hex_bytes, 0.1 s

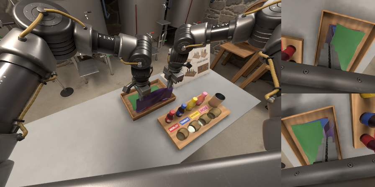R 175 461 440, 0 100 0, 48 0 -88, 2. L 2 461 346, 0 100 0, -48 0 88, 2. Base. Camera 618, 0 77 63, 100 0 0

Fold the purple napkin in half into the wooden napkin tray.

8007D8837800800800FFF802827838800800800FEA800800800
